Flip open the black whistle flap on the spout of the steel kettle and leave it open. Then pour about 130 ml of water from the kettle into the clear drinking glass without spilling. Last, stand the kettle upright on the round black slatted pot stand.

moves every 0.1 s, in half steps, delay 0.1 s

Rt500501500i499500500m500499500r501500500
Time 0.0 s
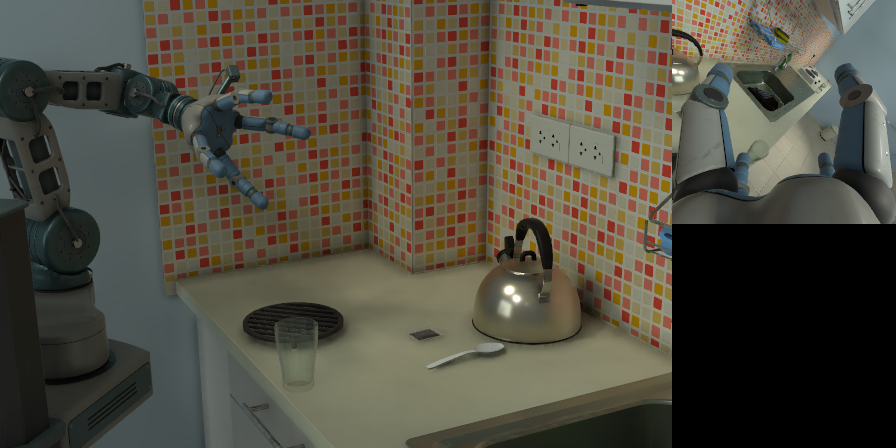C516 R468584642575524439435514425160t500407658i593500658m500593658r407500658e369559653

R504500502t500512500i488500500m500488500r512500500
R507502505499498502500
R516506514498492505500t500511499i489500499m500489499r511500499e497498507
R525508522496488509500t500510499i490500499m500490499r510500499e498498510
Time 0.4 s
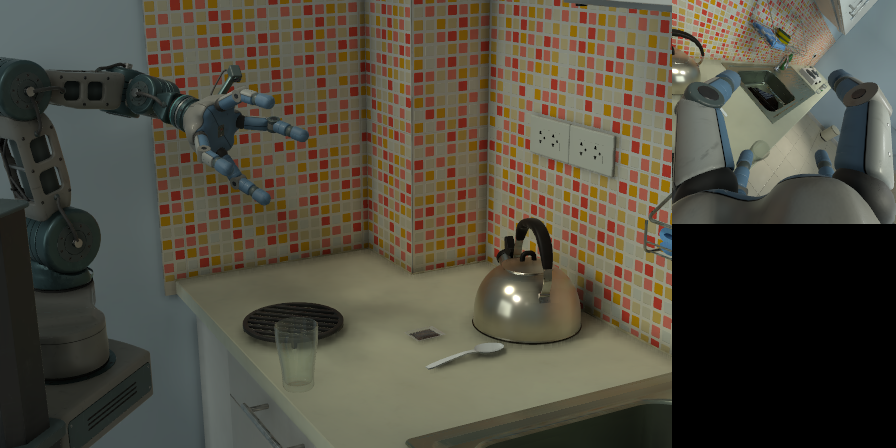C516 R469584642576524439435514425149t500416658i584500658m500584658r416500658e369559653

R534508528495484511500t500511500i489500500m500489500r511500500
R545512537492480514500t500513500i488500500m500488500r512500500
R550514541491478516500t500513500i488500500m500488500r512500500
R551514542491476516500t500512500i488500500m500488500r512500500
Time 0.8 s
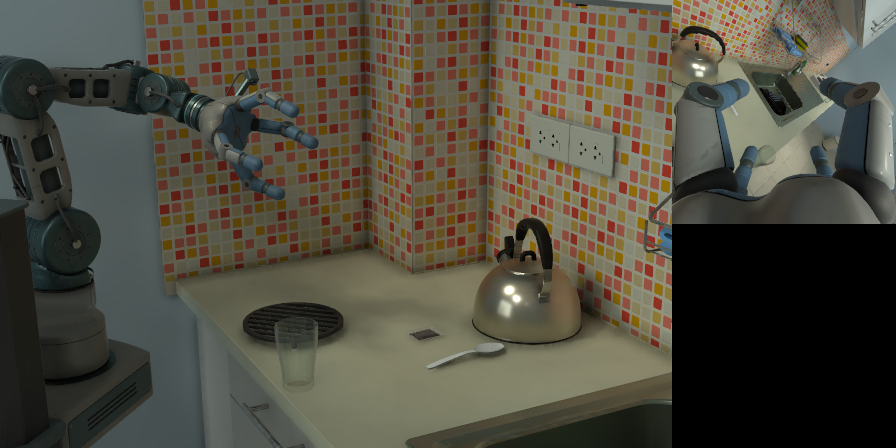C516 R478587649580529448445504417120t500432657i570500658m500570658r430500658e370559655

R550514541491476516500t500512500i488500500m500488500r512500500
R550514541490476513500t500511500i488500500m500488500r512500500
R551514542490476513500t500505500i490500500m500490500r510500500
R551514542490474513500t500504500i495500500m500495500r505500500
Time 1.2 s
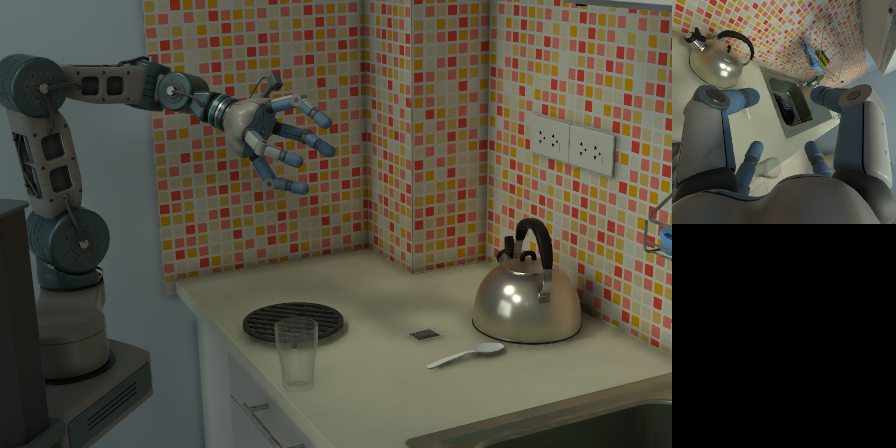C516 R487590657584534458458493410095t500445657i558500658m500558658r442500658e375559658

R551514542490474513500
R550514541488474512500t500507499i492500499m500492499r508500499
R550514541488476512500t500501500i498500500m500498500r502500500
R551514542488476512500t500499500
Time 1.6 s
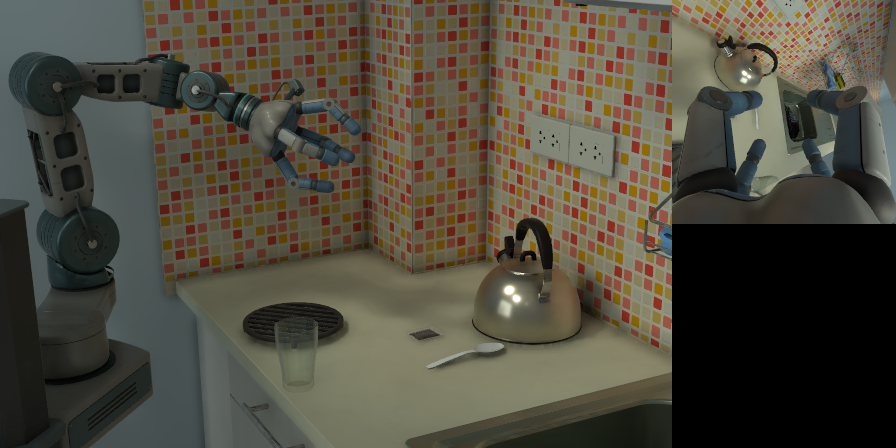C516 R498593667587540470476482405084t500450657i552500658m500552657r448500658e381558660

R551514542488474512500
R550514541489474510500
R550512540487474510500
R550514540487474510500
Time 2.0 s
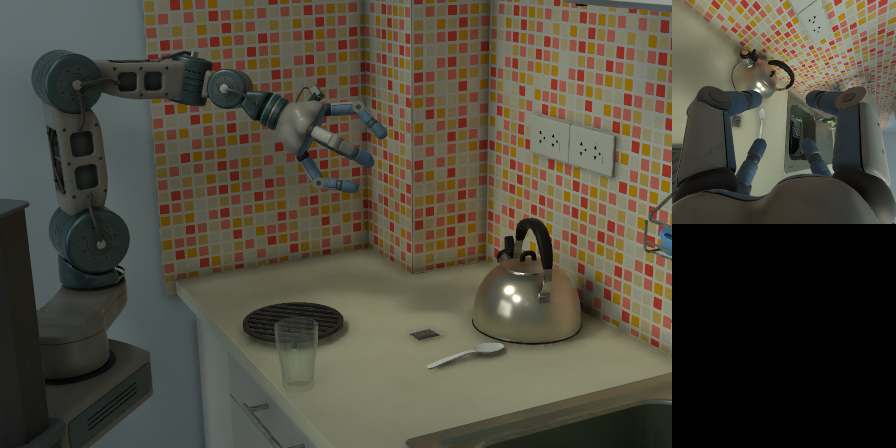C516 R511597677587546483497471404083t500449657i551500658m500551658r449500658e389558662

R550514540487474510500
R550512540487474510500
R550512541488474508500
R550514541488474508500
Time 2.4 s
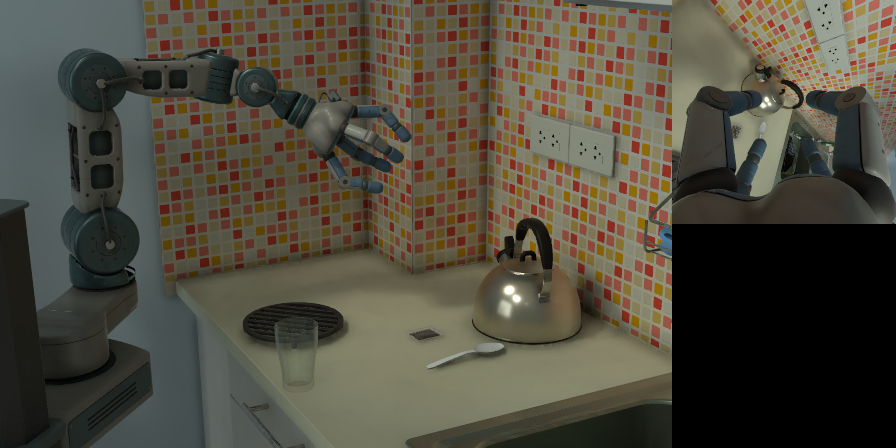C516 R520599685586551493515463408083t500449657i551500658m500551658r449500658e399558665

R548514541488472508500
R549514539488472508500
R550514540486474507500
R550514540486474507500
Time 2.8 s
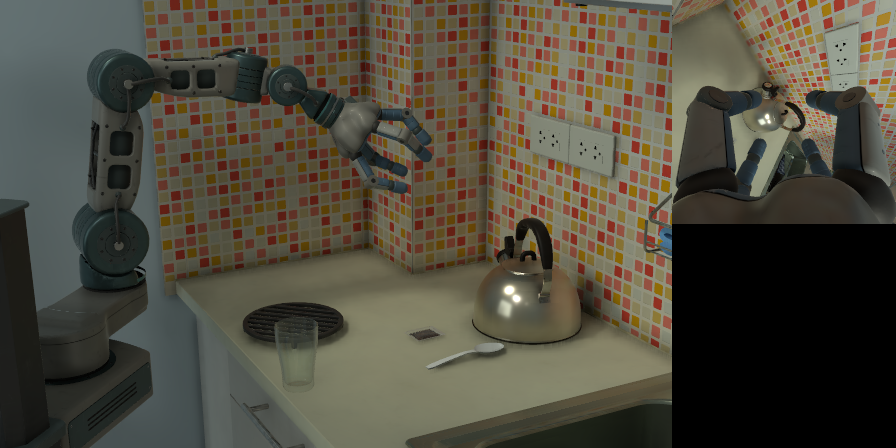C516 R532603695582556506537455419083t500449657i551500658m500551658r449500658e410559666

R550516540487474505500
R551518538488474503500
R554522537489474504500
R556526536489476504500
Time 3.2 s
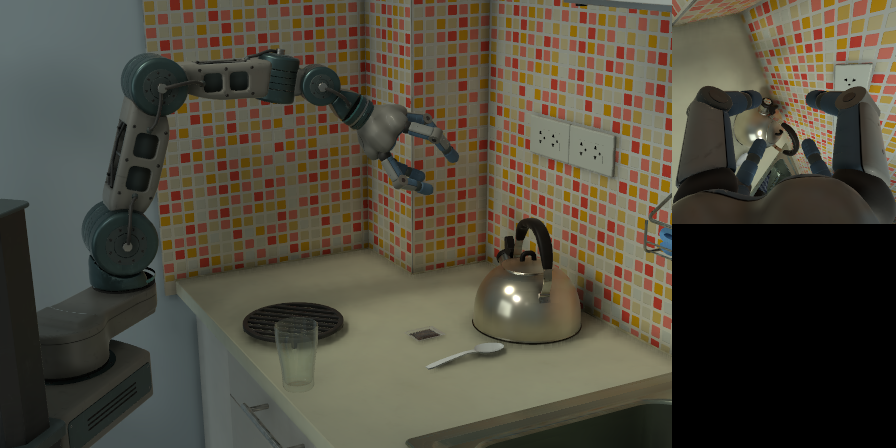C516 R543607703578561515553449432083t500449657i551500658m500551658r449500658e423561668

R560536533490480502500
R561544529493484501500
R558548523495488502500
R553548514497492501500
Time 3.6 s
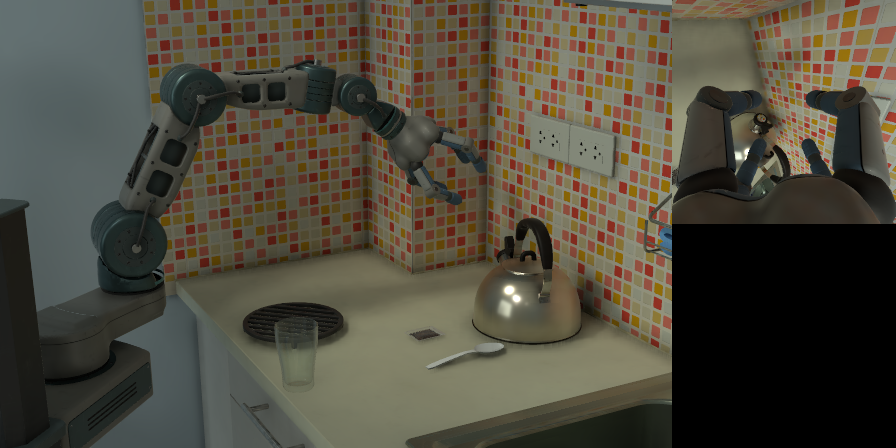C516 R556615710574564521563446444083t500449657i551500658m500551658r449500658e439566670

R540540509
R524526504
R513514501
hold
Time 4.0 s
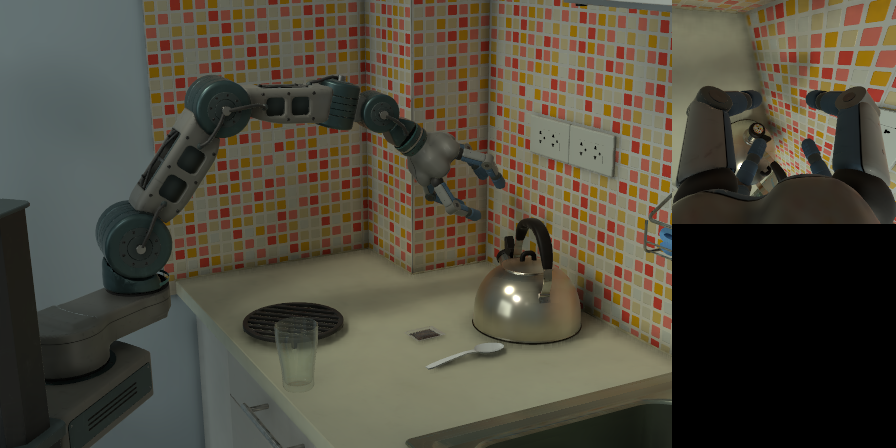C516 R563622712573565522564446446083t500449657i551500658m500551658r449500658e448571672

hold
hold
R506504501
R514512502
R524522504
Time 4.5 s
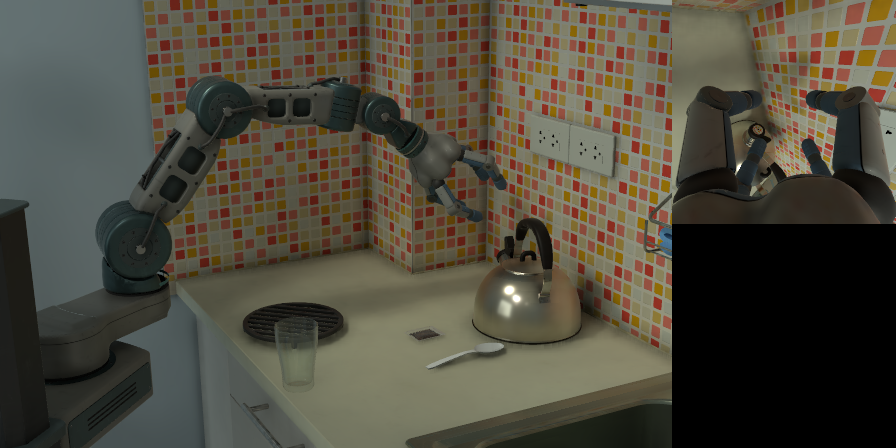C516 R564623712573565522564446446083t500449657i551500658m500551658r449500658e449572672

R533528506
R536532507
R535534505
R531528498
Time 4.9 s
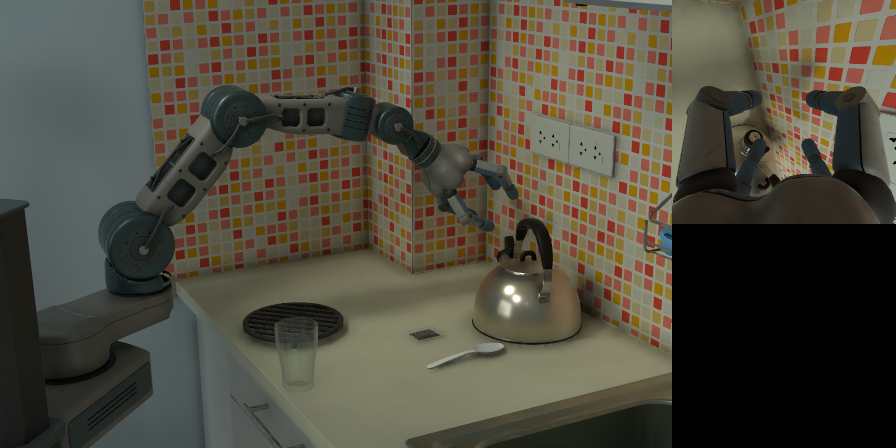C516 R570629713573565522564446446083t500449657i551500658m500551658r449500658e456577673

R528522491
R520512485
R509504480
R503492477
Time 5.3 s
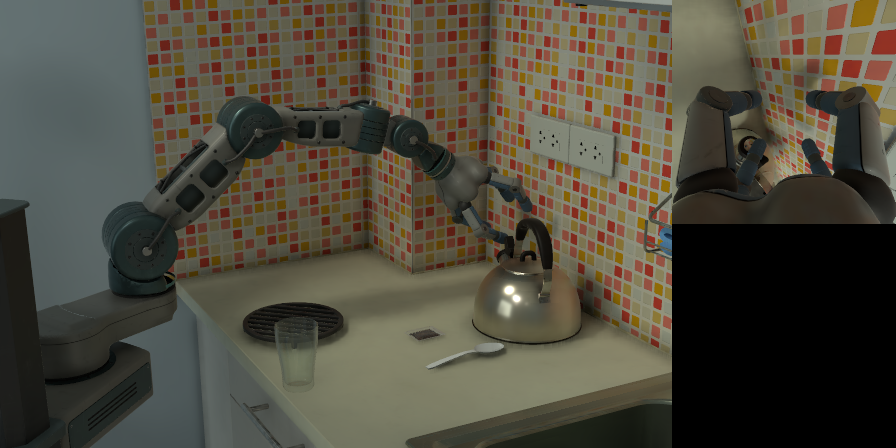C516 R576634712573565522564446446083t500449657i551500658m500551658r449500658e461581672

R503488477
R504486480
R505486478
R505486478
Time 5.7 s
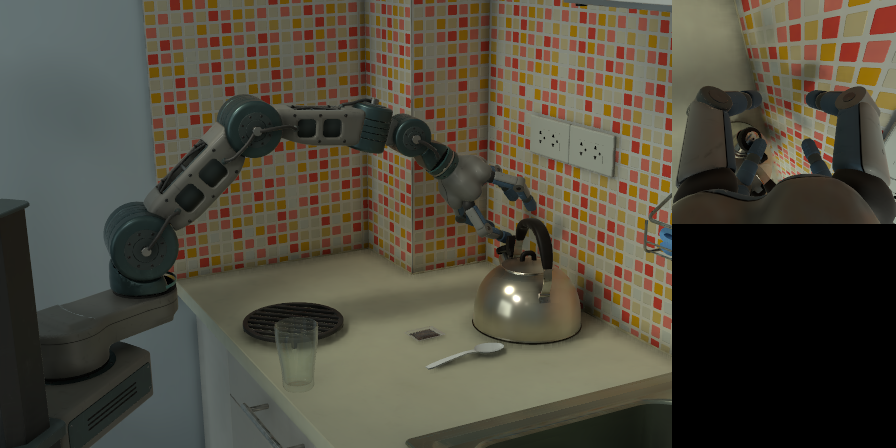C516 R577632707573564522564446446083t500449657i551500658m500551658r449500658e461580670

R505488478
R503492477
R503494477
R504498480
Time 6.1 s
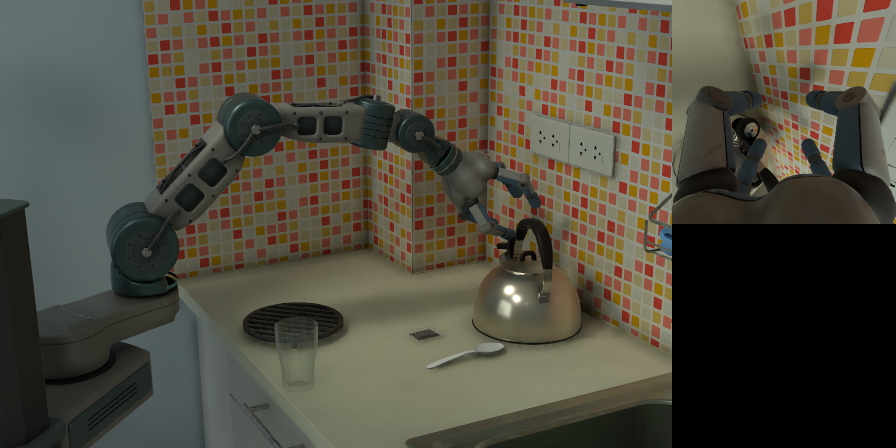C516 R578629703573565522564446446083t500449657i551500658m500551658r449500658e462578667

R504500482
R503500488
hold
hold
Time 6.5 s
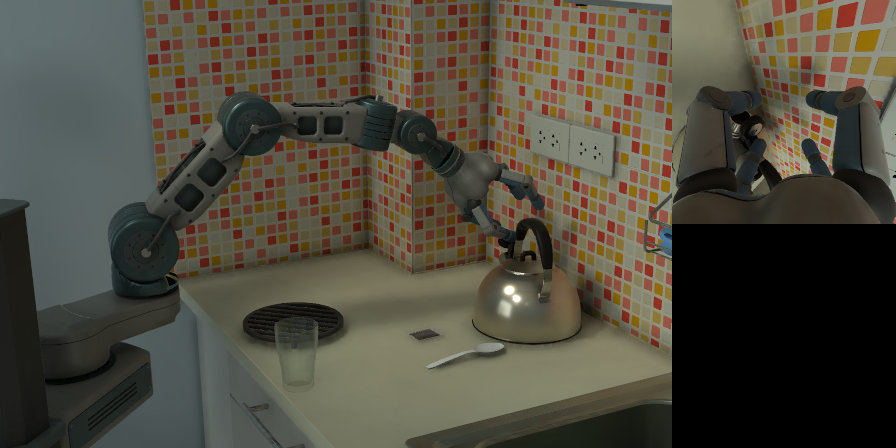C516 R578629699573565522564446446083t500449657i551500658m500551658r449500658e462578665

hold
R497490503
R490480502t500506500i494500500m500494500r506500500
R481468498501500498500t500512500i488500500m500488500r512500500
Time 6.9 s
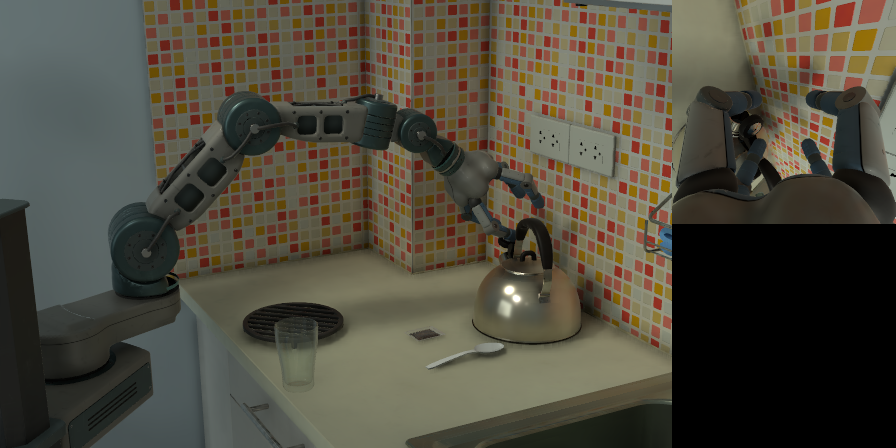C516 R578628699573564522564446446083t500449657i551500658m500551658r449500658e462578665

R470460489501500494500t500512500i488500500m500488500r512500500
R461456480501500492500t500502500i495500499m500495499r505500499
R454458475504500491500t500509498i484500496m500484496r516500496
R457464464507502490500t500504499i494500498m500494498r506500498
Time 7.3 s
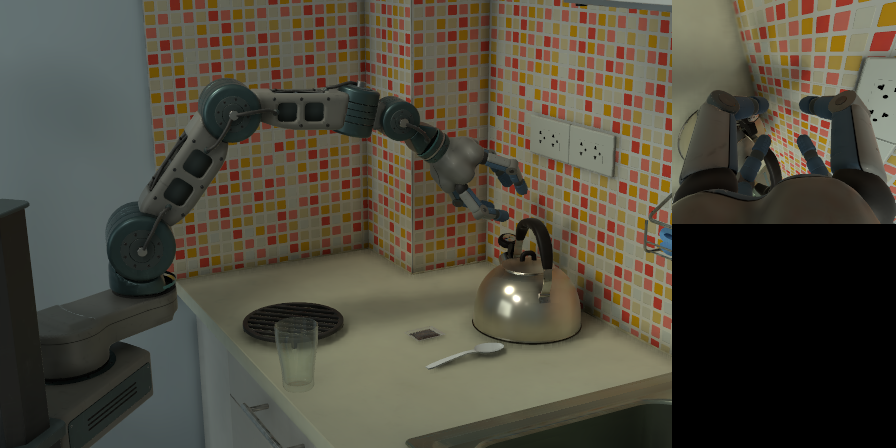C516 R571619696576561523562444445062t500459657i540500657m500540657r460500657e454572664

R465474456509504489500t500512497i483500495m500483495r517500495
R481490448511506490500t500501501i499500501m500499501r501500501
R496504444512506492500t500497502i506500503m500506503r494500503
R507512440514506493500
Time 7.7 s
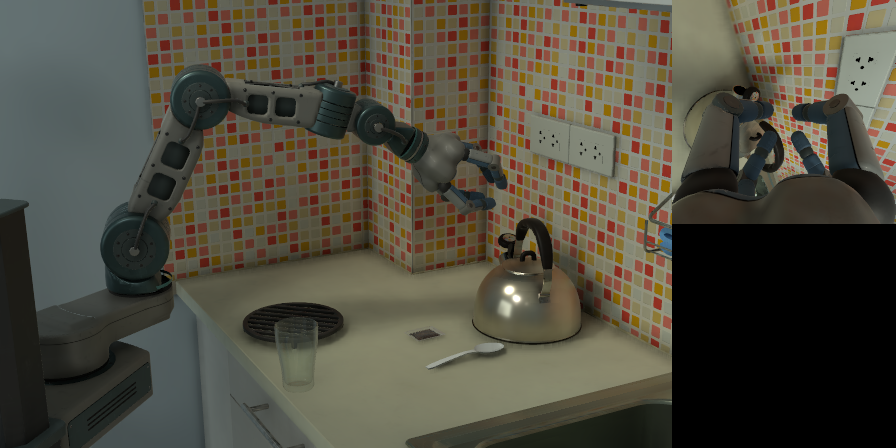C516 R565615687581553525555443439042t500467656i529500655m500528655r472500655e443565660

R510514441514506493500i507500502m500507502r493500502
R512516444514506493500t500499500
R512518442514506493500
R512518442514506493500
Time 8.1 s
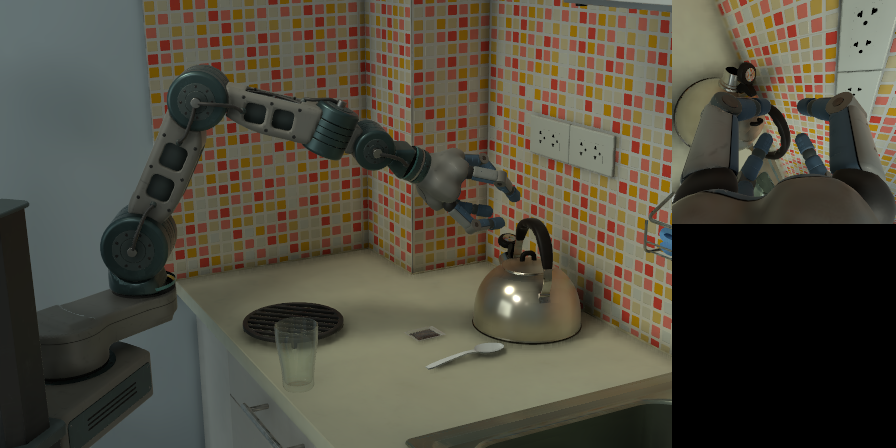C516 R567617676585546526550446432055t500463658i537500658m500537658r463500658e444565654

R512518442516506494500
R511518446515506496500
R511514450513504495500
R507510464509502495500
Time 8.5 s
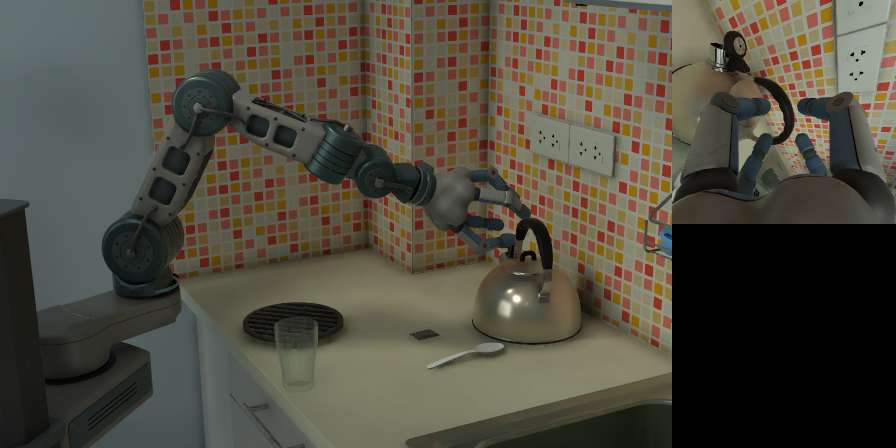C516 R570621662588539527544453423055t500463658i537500658m500537658r463500658e448566648

R505506478506502496500
R501502492
R499502497
hold
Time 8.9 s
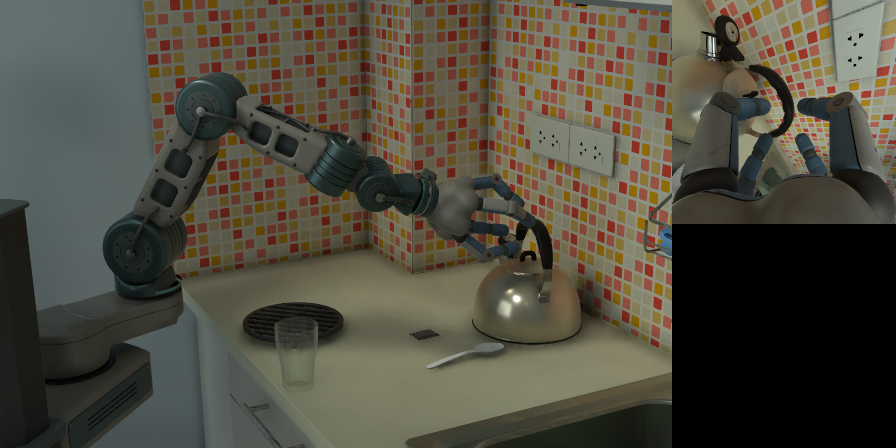C516 R571622659589536527542455421055t500463658i537500658m500537658r463500658e450567645

hold
R507502503
R515506505
R528512506503500499500
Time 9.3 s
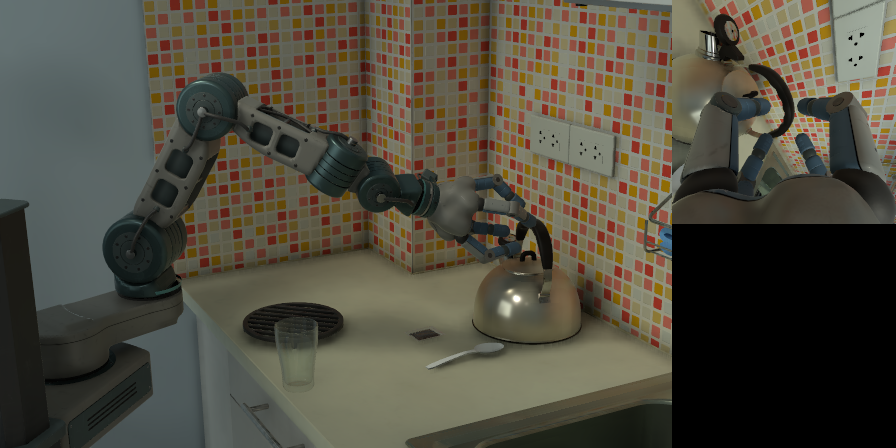C516 R572623659589536527542455421055t500463658i537500658m500537658r463500658e450567645

R540516509505502498500
R547520512
R549522513503500499500
R546520514504500502500
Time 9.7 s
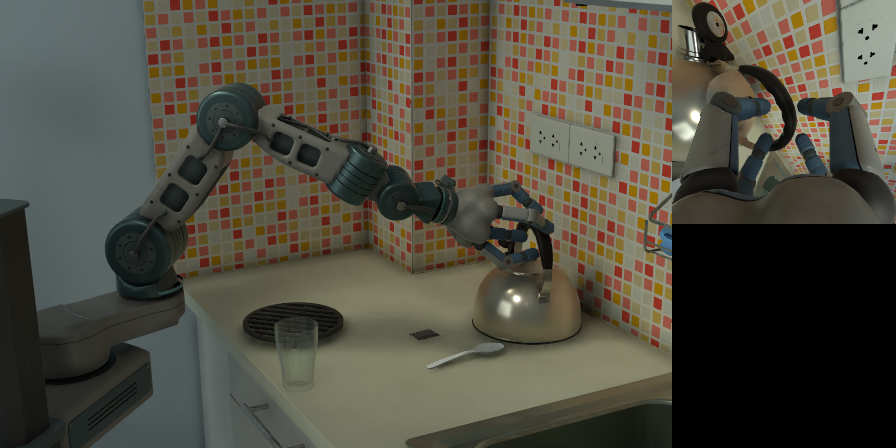C516 R581626661590535527541457420055t500463658i537500658m500537658r463500658e457571644

R545520511505500502500
R542518514505498502500
R541520511505498504500
R537518510506500507500
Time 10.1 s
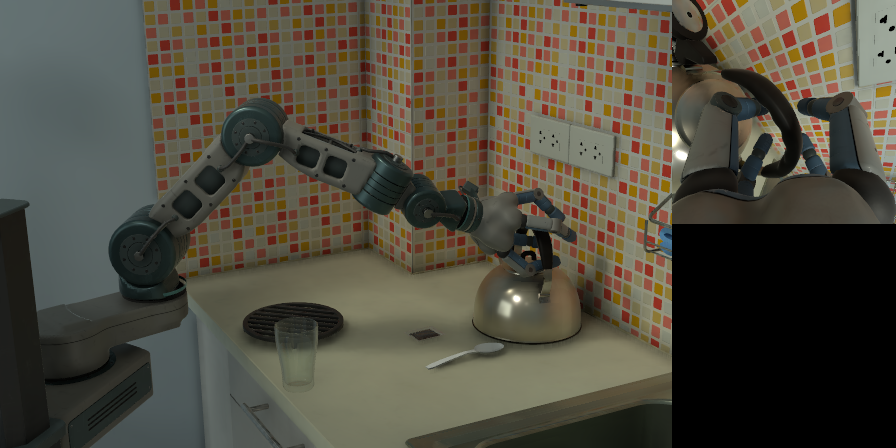C516 R590631663589536529543460419055t500463658i537500658m500537658r463500658e467577644

R534516508505500504500
R527512508505500504500
R524510504504502506500
R518508504502502505500
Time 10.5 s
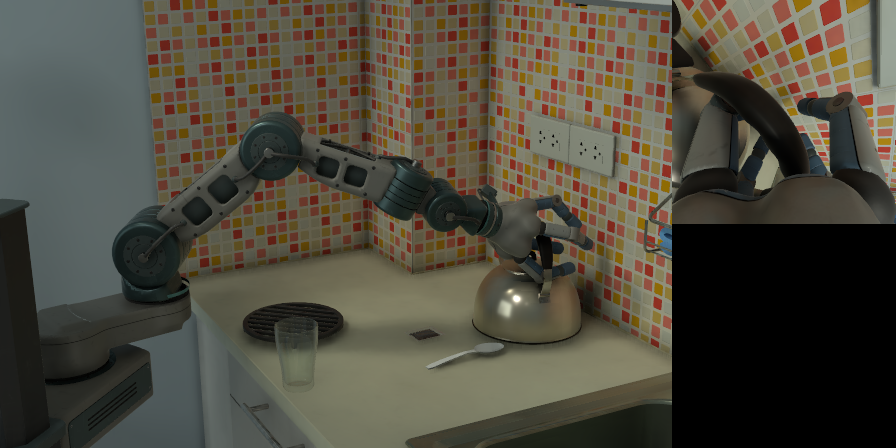C516 R596634665587538531544465418055t500463658i537500658m500537658r463500658e473583643

R514508504t500494500i506500500m500506500r494500500
R507502503502500501500t500482500i518500500m500518500r482500500
R502500501t500472500i528500500m500529500r471500500
Rt500476500i525500500
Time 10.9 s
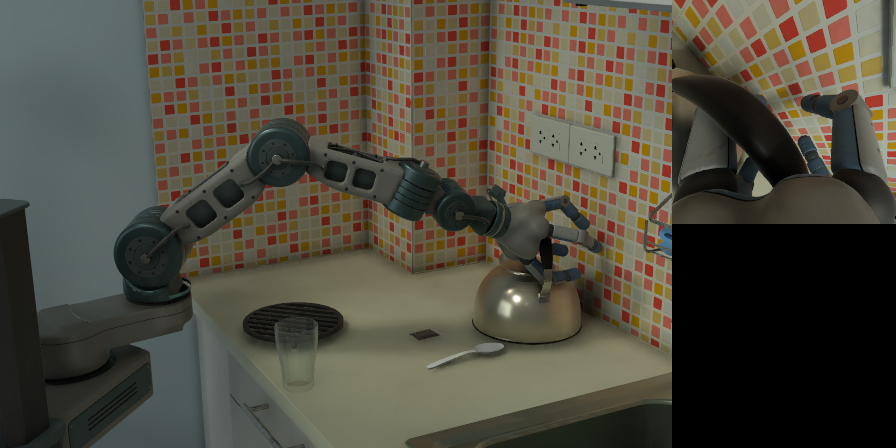C516 R600635666586540530544467417076t500452658i547500658m500547658r453500658e476585643

Rr484500499
Rr490500499
Rt500495499r489500498
Rr488500499
Rt500494499r487500498
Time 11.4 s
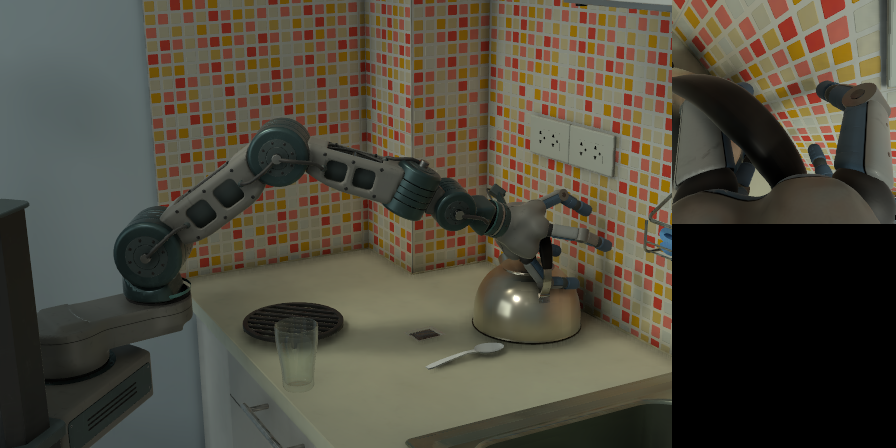C516 R599635666587540530544467417112t500435658i567500658m500567658r438500659e476585643

Rr486500498
Rt500493498r486500497
Rr485500497
Rt500493498r484500496
Rt500492498r483500496
Rt500491498r482500496
Rr481500495
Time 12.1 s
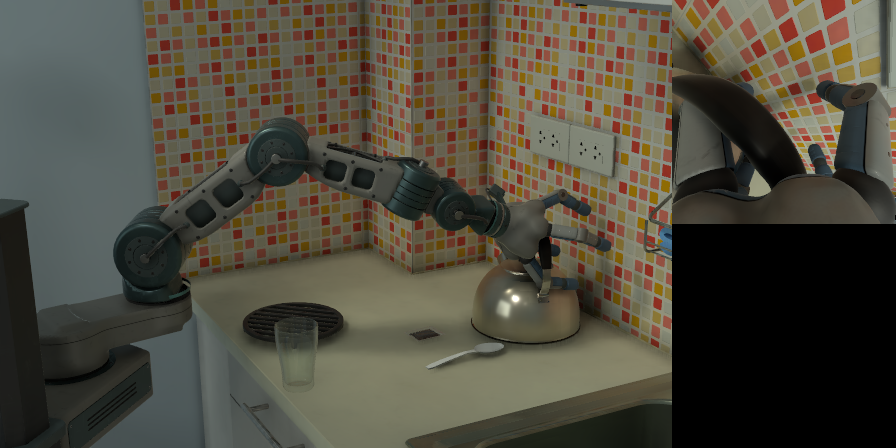C516 R599635666586540531545467417112t500436658i567500658m500567658r438500659e476585643

Rt500490498r480500495
Rt500490497r479500494
Rt500489497r478500494
hold
R504498502t500487497r476500493
R504494502r475500493
R504488502500500500500t500486497r474500492
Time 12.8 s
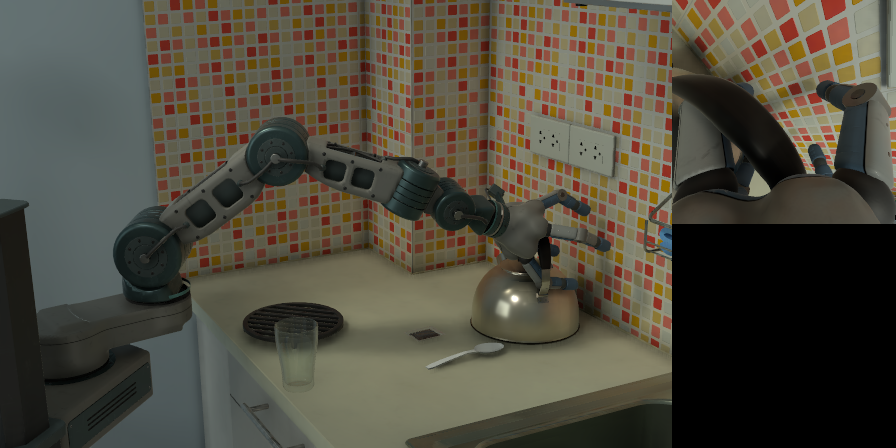C516 R599635666586540531545467417112t500436658i567500658m500567658r438500659e476585643

R502482501499500502500r473500492
R500480500500502504500t500486496r472500491
R496478498501502507500t500486496
R494482499500500511500t500485496r471500491
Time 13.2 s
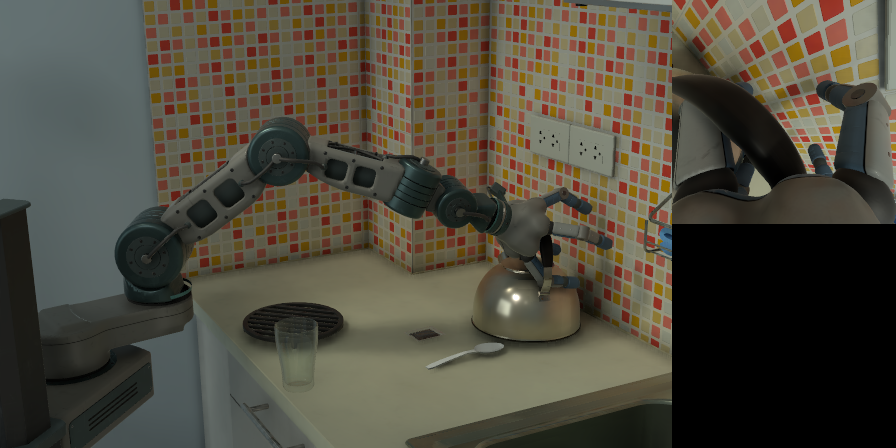C516 R600634666586541530545467417113t500435658i567500658m500567658r438500658e476585643

R495484498499500513500r469500490
R495486498499500513500t500484495
R495486498501500513500t500484495r468500489
R495486498501500513500t500483495r467500489
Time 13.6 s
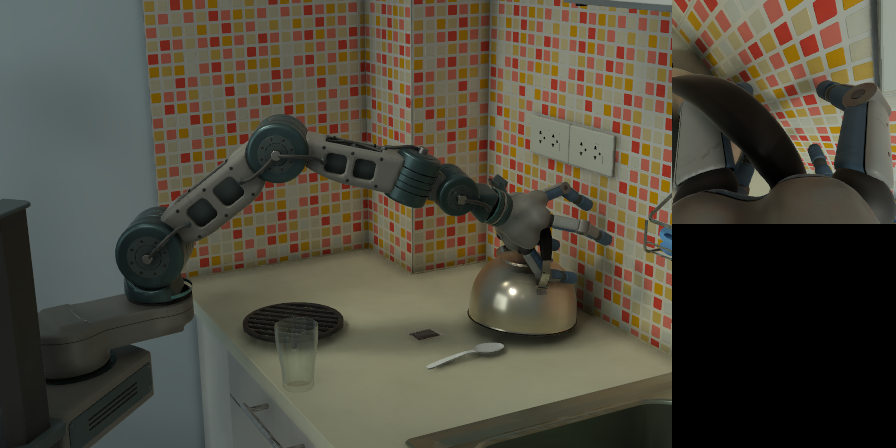C516 R599632666584545529546467418113t500435658i568500658m500567658r437500658e475584643

R495484498501500512500r466500488
R489480500501500512500t500481495r465500488
R487474499t500480494r465500487
R486468496500500509500
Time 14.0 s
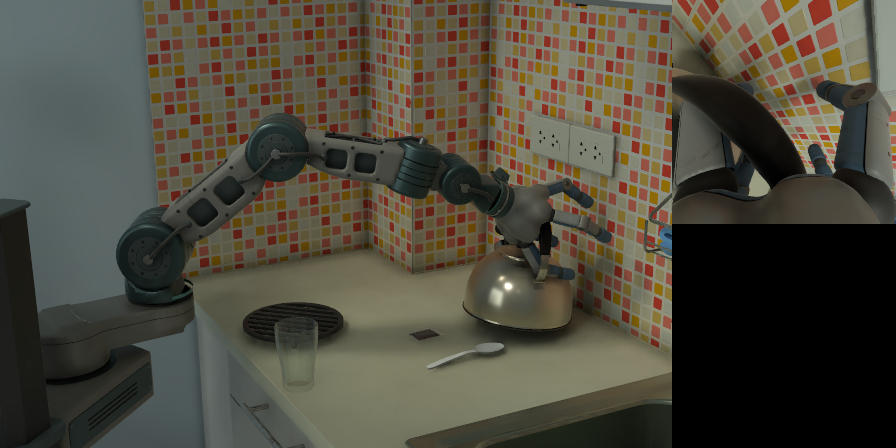C516 R599630665582549529548469418112t500436658i568500658m500567658r437500658e475583643

R485464495t500480494
R484464497t500479494
R486470498502500505500t500478494
R490478498t500478493
